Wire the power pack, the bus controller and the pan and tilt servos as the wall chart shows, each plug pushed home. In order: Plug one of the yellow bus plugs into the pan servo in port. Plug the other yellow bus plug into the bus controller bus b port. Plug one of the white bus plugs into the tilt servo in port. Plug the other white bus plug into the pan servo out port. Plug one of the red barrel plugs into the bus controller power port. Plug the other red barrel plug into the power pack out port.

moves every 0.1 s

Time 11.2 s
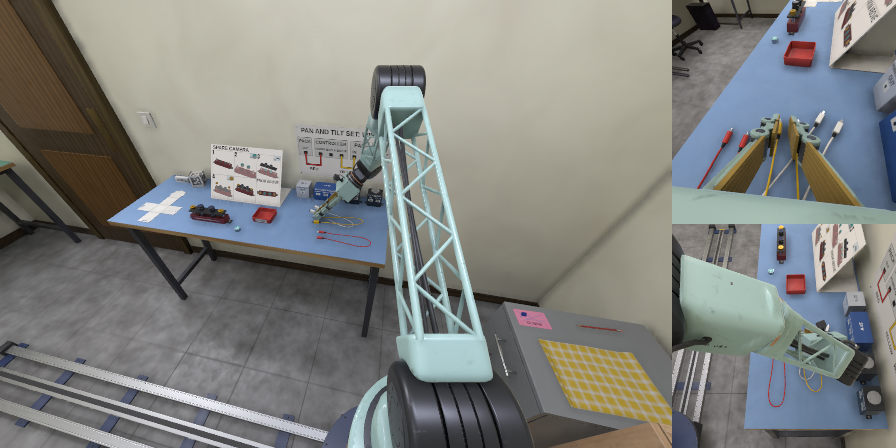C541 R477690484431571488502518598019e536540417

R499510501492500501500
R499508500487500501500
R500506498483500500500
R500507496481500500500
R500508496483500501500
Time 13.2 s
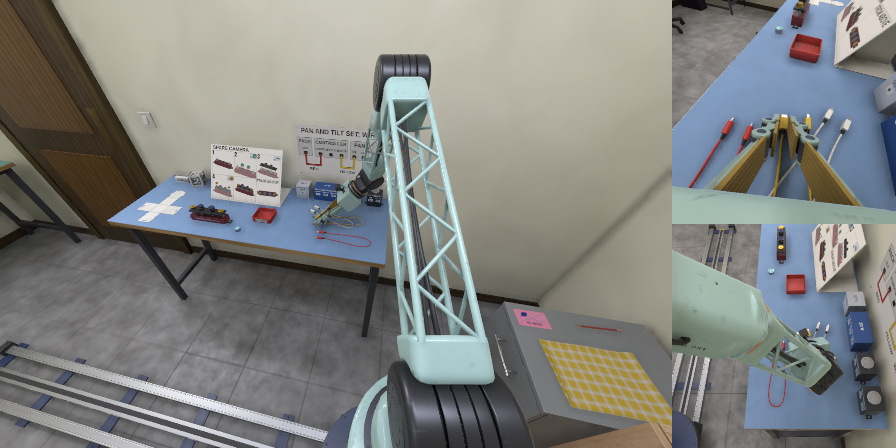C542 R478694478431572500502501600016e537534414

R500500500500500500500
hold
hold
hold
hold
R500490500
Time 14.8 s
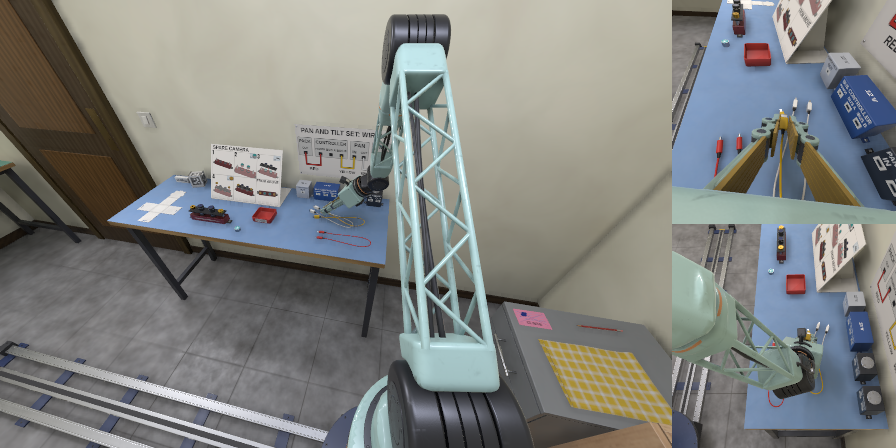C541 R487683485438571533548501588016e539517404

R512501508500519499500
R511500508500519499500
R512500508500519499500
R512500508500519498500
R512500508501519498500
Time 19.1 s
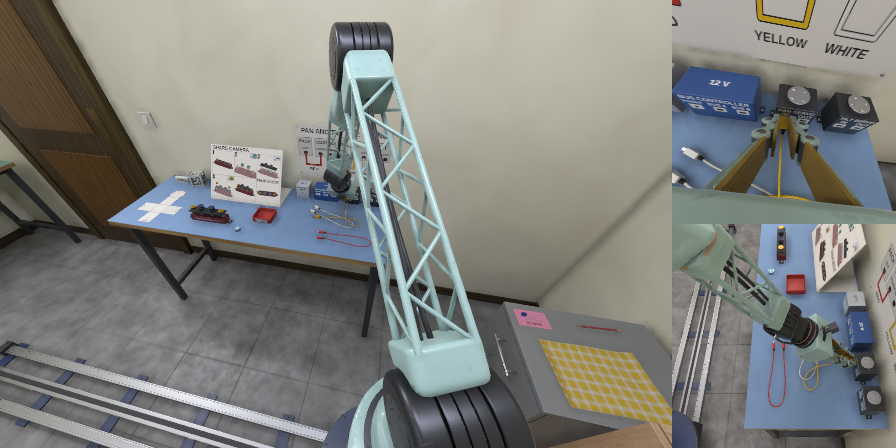C542 R514685516516574566598497479016e511520403

R500499499
hold
R501498499
hold
hold
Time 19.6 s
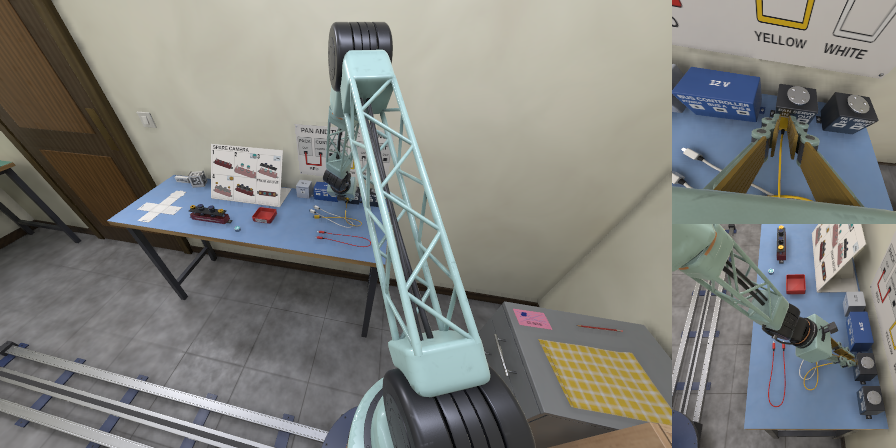C542 R514685516516572568598497479016e511521403

R501499501
R501499502
R501499502
R501500502503499501511
R501500501
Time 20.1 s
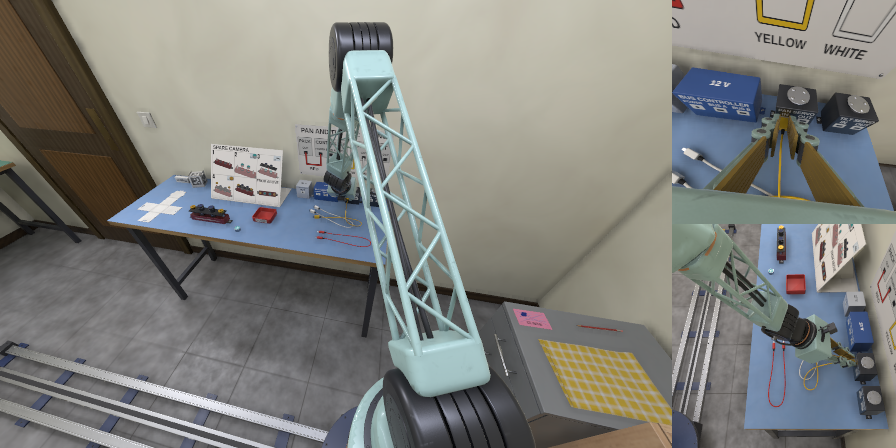C541 R514685516516572568598498480016e511520404

R500499500
hold
hold
hold
hold
hold
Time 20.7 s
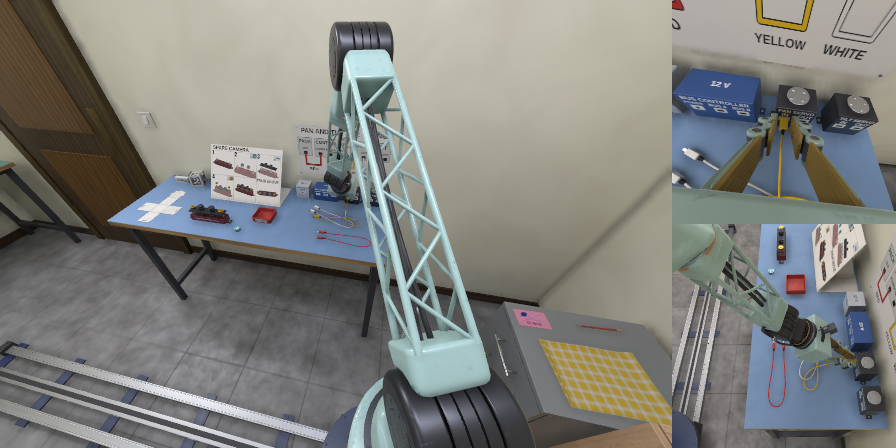C542 R514685516516572567598498479027e511520403

R499492495
R498483491500499500500
R494481489500494499500
R490488489500488499500
R489495489500484499500
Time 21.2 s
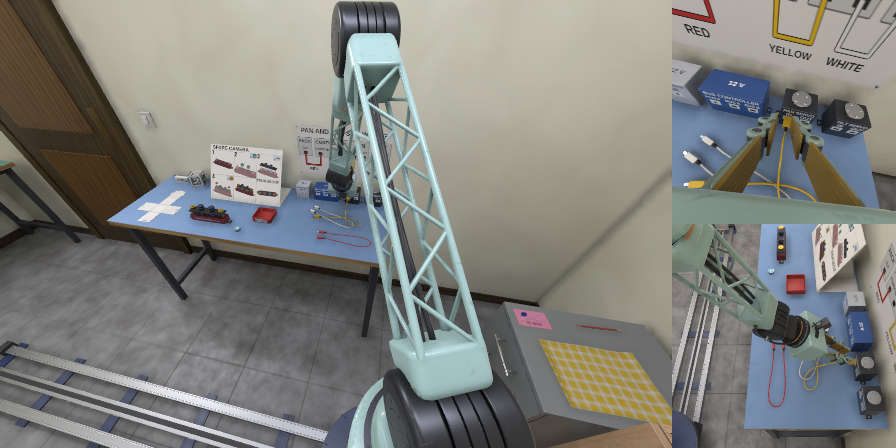C542 R511678511511571569599496488027e513513399

R489499490499482499500
R488502492499482499500
R488501491500481499500
R487500491500481500500
R488502491499481500500
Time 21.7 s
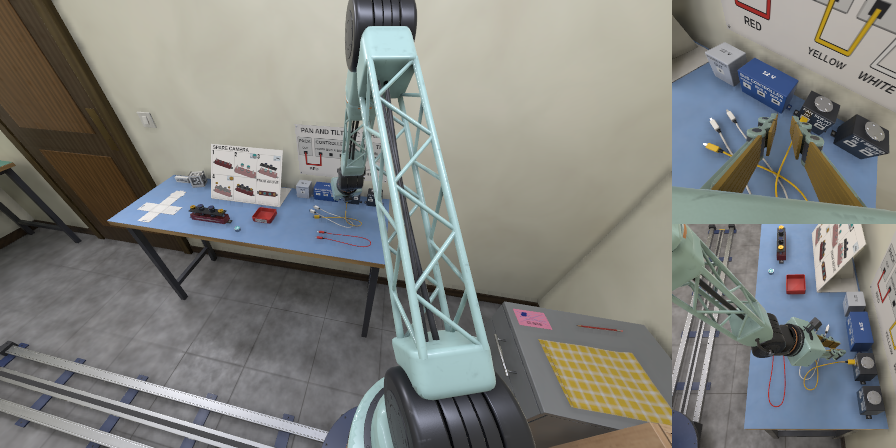C542 R504678506489571569597492524027e519510398

R487502491500480500500
R487502491500480500500
R488502491500481500500
R488501491500481501500
R487502491500480501500
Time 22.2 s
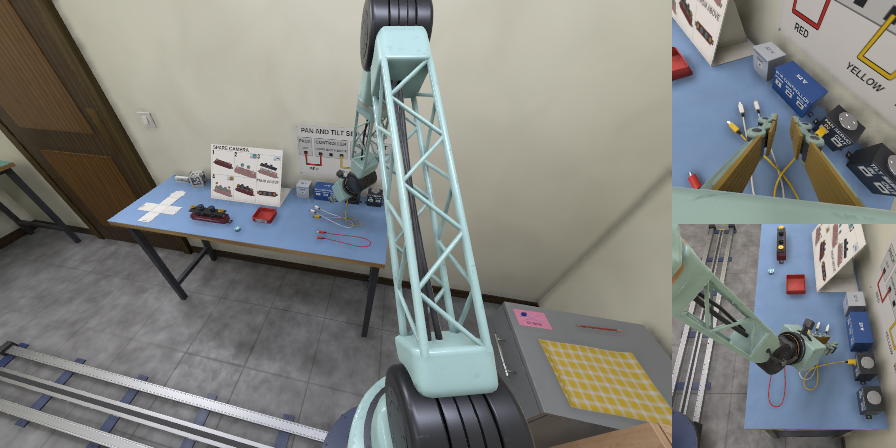C542 R497678501468571562583489555027e527510399

R488502490500480500500
R488501490500480500500
R488501490500480501500
R489502490500481501500
R488502491501481500500
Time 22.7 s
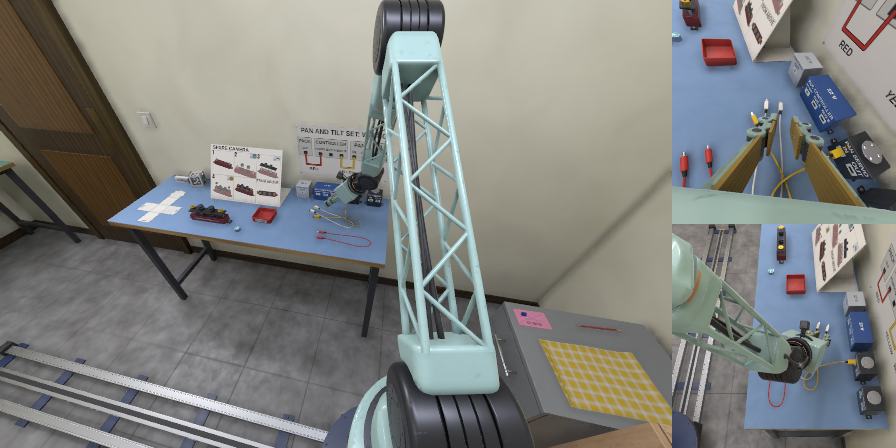C542 R490678495450571549558487580027e534513401

R488501490501480500500
R488501491500480501500
R489502491500481501500
R488503491501481501500
R488501490501481501500
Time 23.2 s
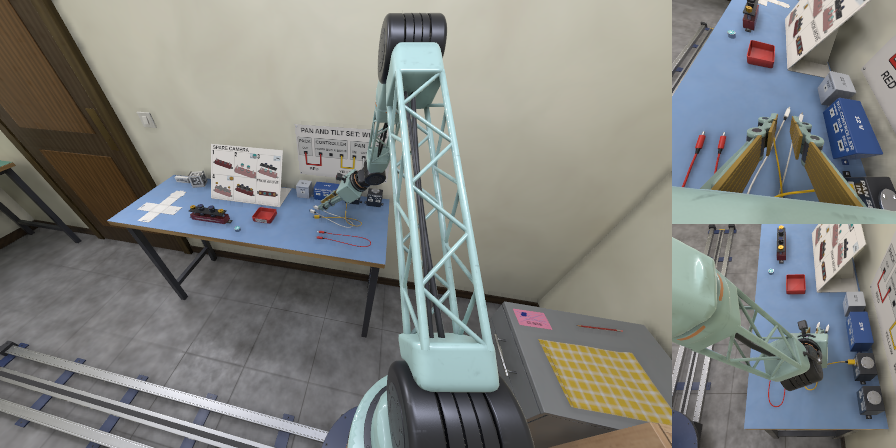C542 R483679490436571530527484595027e537517404

R488501490501481500500
R488506492501483500500
R488511493501485501492
R491513496500490501500
R494513498
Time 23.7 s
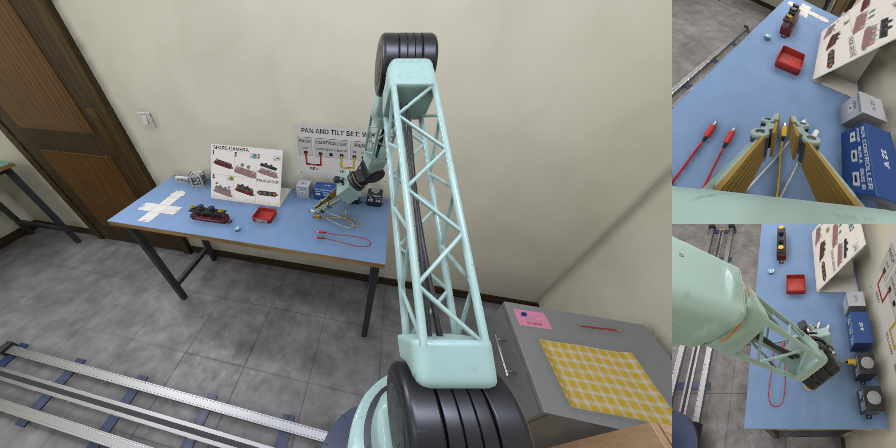C542 R477683486431571514502483599019e537525409

R496510500
R498506500
hold
R500501500
hold
hold
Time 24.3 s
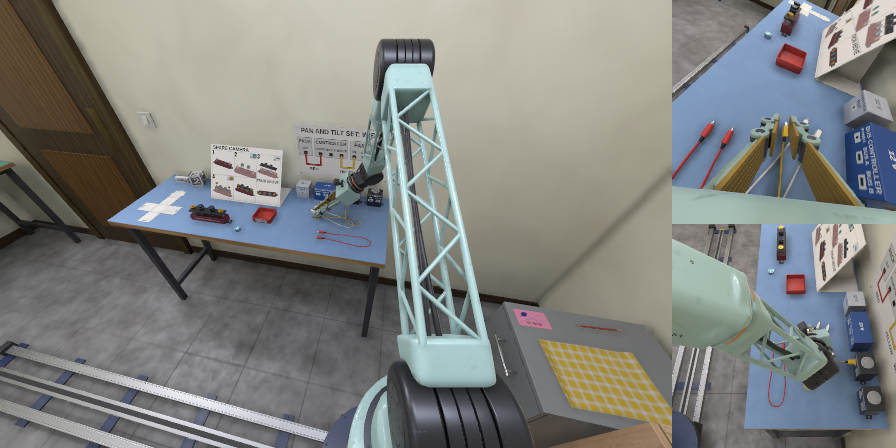C542 R477686486431571514502483599019e536527410

hold
R498501503497500501505
R495503506493500501500
R494506509489499500500
R494507510488499500500
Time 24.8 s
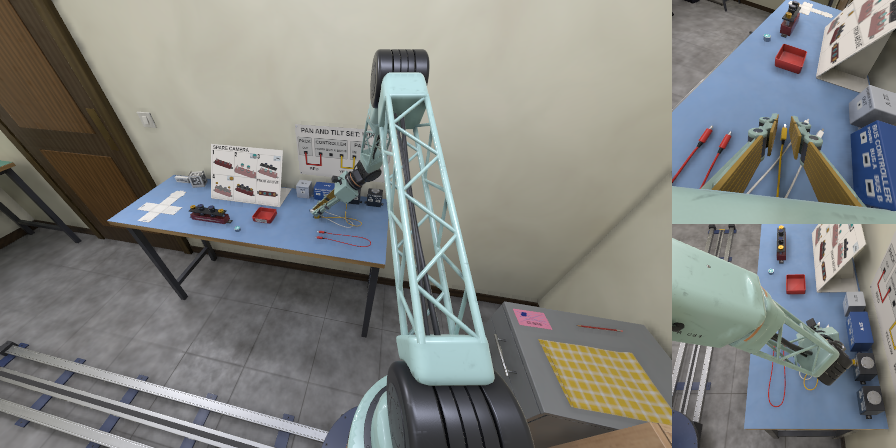C541 R475687489430572504501495600024e535532413

R497513507492500500500
R499517503
R504514500
R510510500
R515504499
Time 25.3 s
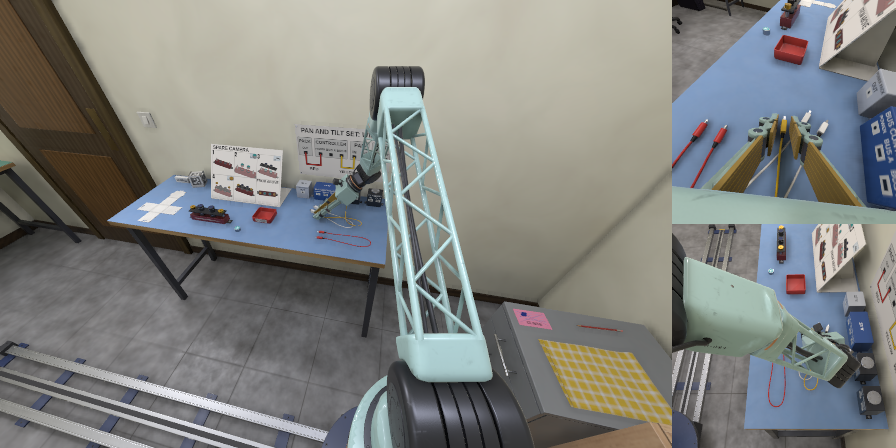C541 R477694490430572501501500600024e536540417

R516501500
R515496500
R511492500
R503487499
R494483498502500500495
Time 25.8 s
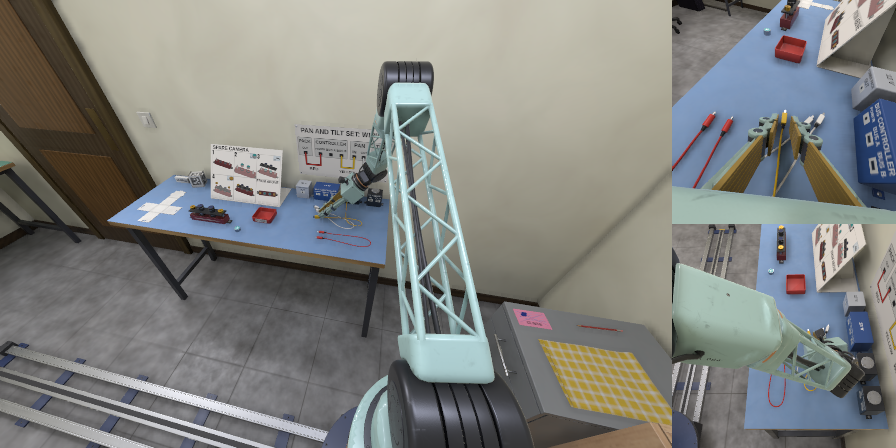C542 R482690490430571502502499600024e540538416

R489485495507500500500
R489491492510500499500
R491495493510500499500
R494497495507499500500
R496499497504499500500
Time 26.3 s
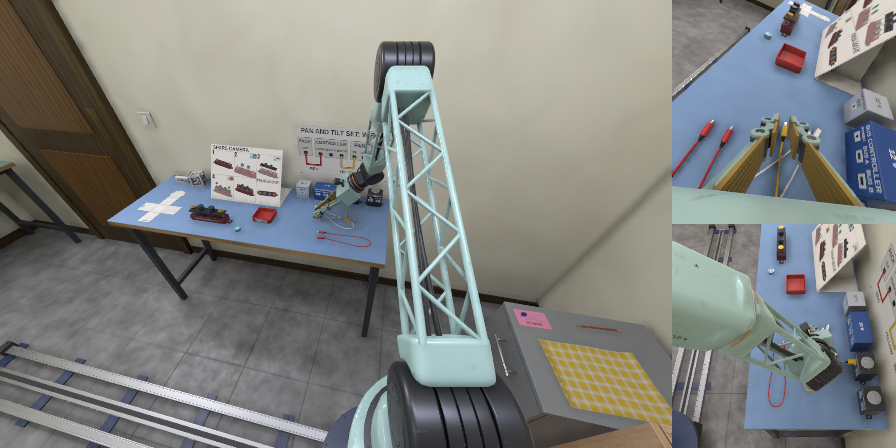C542 R477686487430570513501484599019e537528411

R498499498
hold
R500500500500500500500
hold
hold
hold
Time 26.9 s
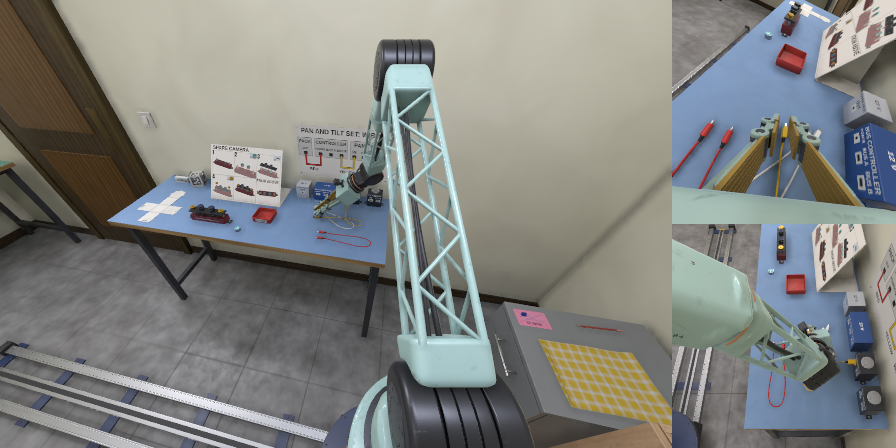C542 R477686487430571513501482598019e536527410

R500505500500501500500
R500509500
R500510500500501500500
R500509500501501500500
R500509499504501500500
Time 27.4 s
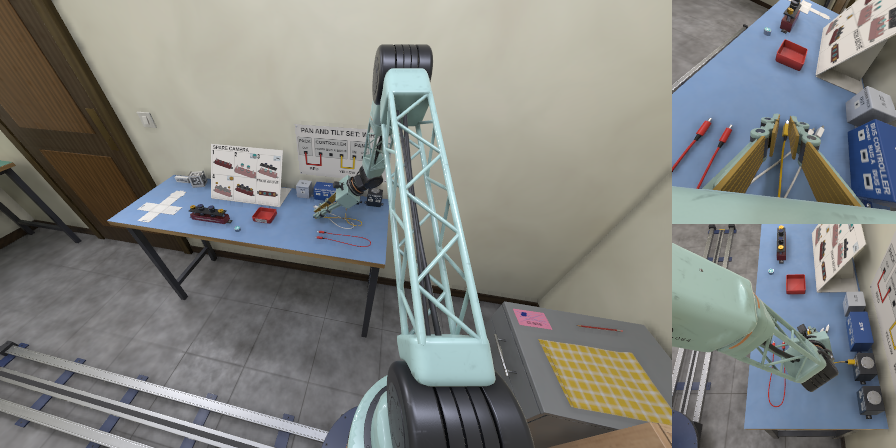C541 R477690487431570515503482598019e536530412

R500510499508501500500
R500507500513501499500
R500506502516500499500
R500507502518500499500
R500508503518501499500
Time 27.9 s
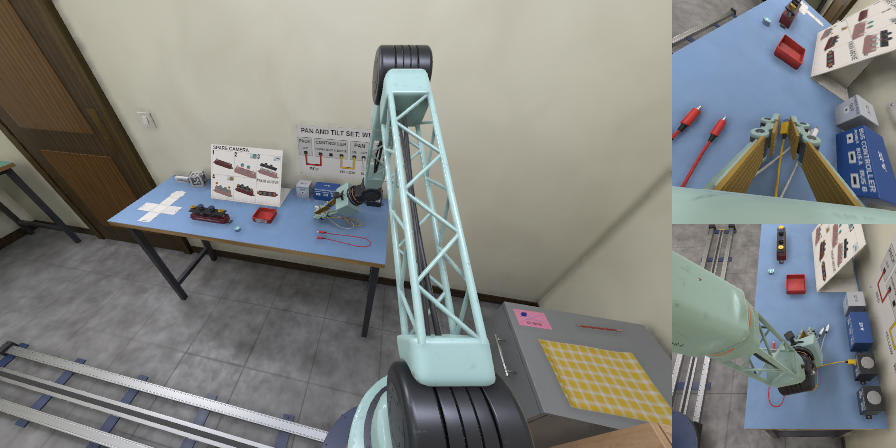C542 R477692487430564532503458591019e536530412

R500507503508501499500
R501505503495500499500
R502503504486499500500
R503502505482500500500
R503501505482500500500
